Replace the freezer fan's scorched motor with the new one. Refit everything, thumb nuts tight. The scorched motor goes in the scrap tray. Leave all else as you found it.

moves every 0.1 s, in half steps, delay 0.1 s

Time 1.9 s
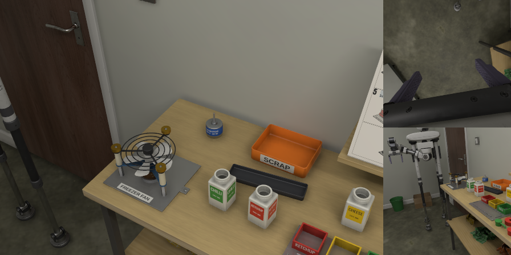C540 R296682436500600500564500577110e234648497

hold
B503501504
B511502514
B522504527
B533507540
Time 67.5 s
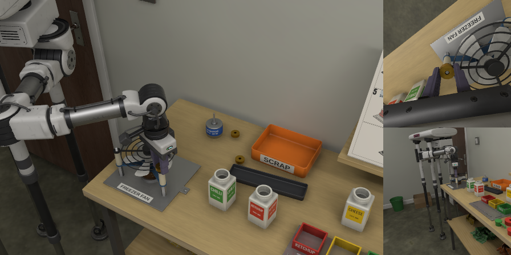C540 R467721471500600500430500571027e378671462

R501500502501382502500e502508499
R501500502501382502500
R501500502501380502500e502508499
R501500502501380502500
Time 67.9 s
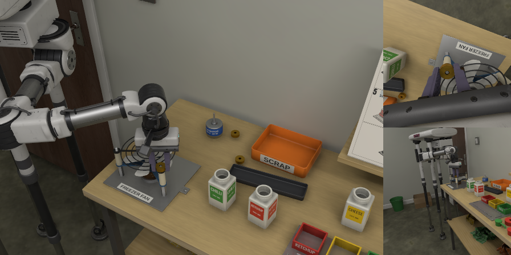C540 R467721471500600499401500490027e378674462

R501500502501382502500e502508499
R501500502501390502510
R501500502501430502500
R501500502501474502500
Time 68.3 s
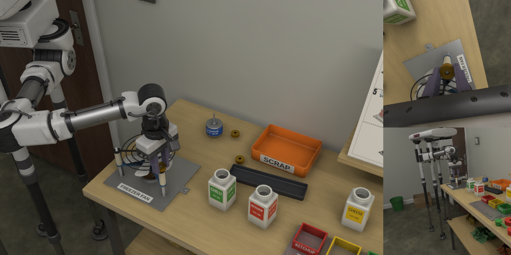C540 R467721471501600500435500424027e378676462

hold
R500500500500508500500
R500500500500548500500e498488501
R500500500500592500500
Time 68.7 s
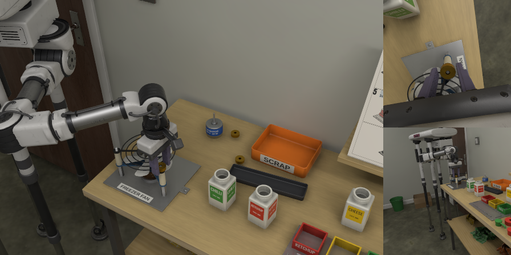C540 R468721471500600500438500421037e379676462

R499500498500610500500
R500500500500614500500e498486501
R500500500500614500500
R500500500500614500500e498486501
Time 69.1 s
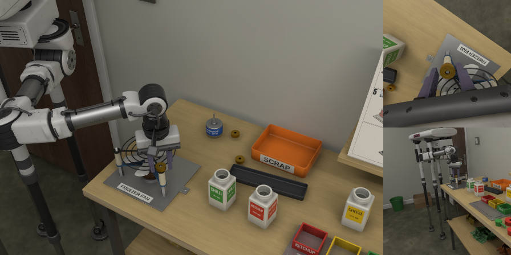C540 R468721471500600500400500491037e378674462

R500500500500614500500
R500500500500614500500e498488501
R500500500500614500500
R500500500500614500500e499480503
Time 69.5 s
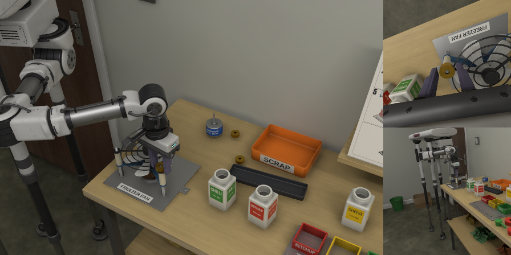C540 R468721471500600500428500570037e378672462

R500500500500614500500
R500500500500614500500e499482503
R499500498500614500500
R499500498500614500500e499482503
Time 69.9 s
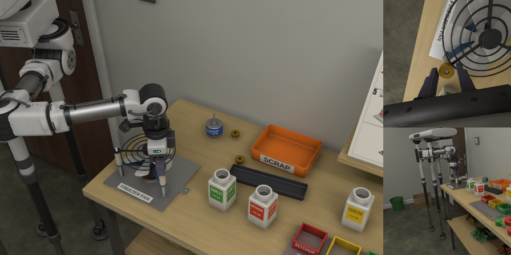C540 R468721471500600500495500600037e378668463

R500500500500612500500
R500498500500612500500e497478504
R500500500500614500500
R500500500500614500500e500478504
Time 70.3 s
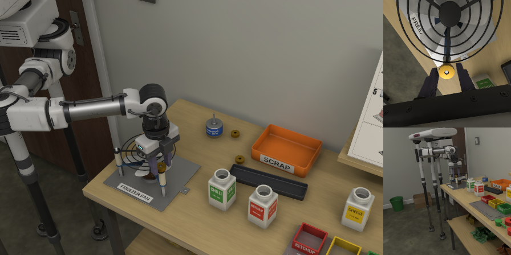C540 R468721471500600500579500562037e377664463

R500500500500614500500
R500498500499614498500e498476505
R500500500499614498500
R500500500500606500463e501476506
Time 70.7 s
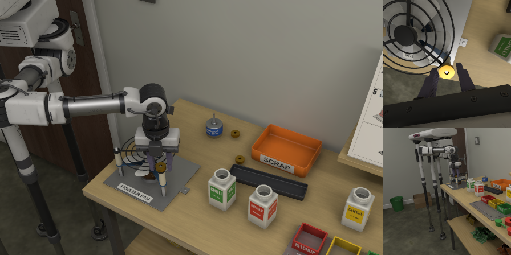C540 R468721471500600500598500480037e377659464

R500500500500566500500
R500500500500524500500
hold
hold
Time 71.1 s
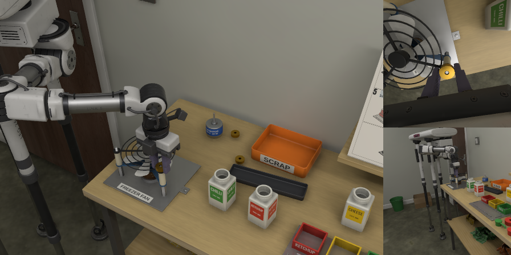C540 R468721471500600500582500443029e377656465

hold
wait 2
R500500500500450500500
R500500500500400500500e497522495
R500500500500382500500
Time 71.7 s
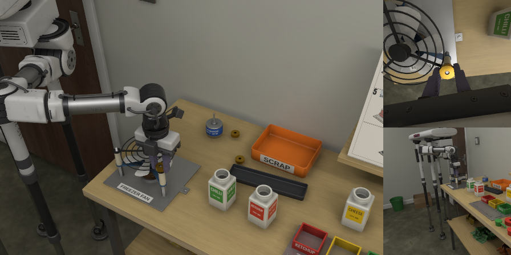C540 R467721471500600500594500466027e377657465

R500500500500382500500e497522495
R500500500500382500500
R500500500501382502500e502524495
R500500500501382502500e503518496
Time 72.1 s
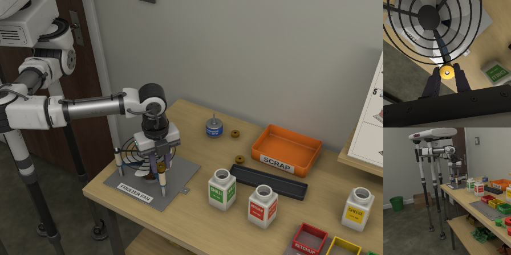C540 R467721471500600500586500551027e377662463

R500500500500382500500
R500500500500382500500e505518497
R500500500501380502500
R500500500501380502500e501516497
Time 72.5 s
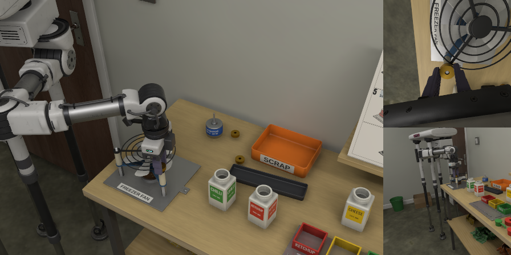C540 R467720471500600500514500599027e377667463

R500500500500382500500
R500500500500382500500e504516498
R500500500501382502500e504512498
R502500499501380502500
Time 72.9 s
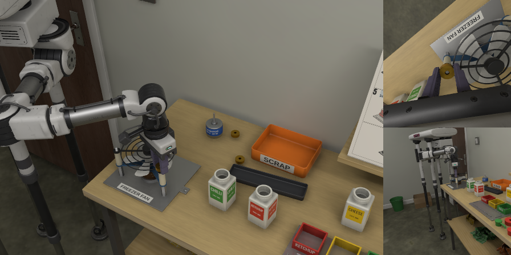C540 R467720471500600500440500580027e378671462

R502500499501380502500e504512498
R503500501500382500500
R503500501500382500500e502510499
R503500501501382502500
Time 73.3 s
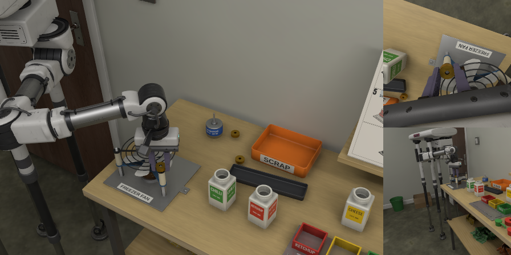C540 R467720471500600500400500493027e378674462

R503500501501382502500e502506499
R503500501500380500500
R503500501500388500510e504506500
R503500501500430500500
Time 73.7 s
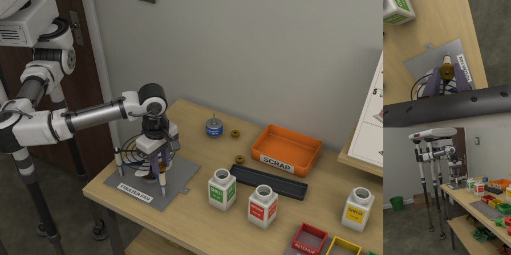C540 R467720471500600500434500425027e379676462

hold
hold
R503500501500500500500
hold
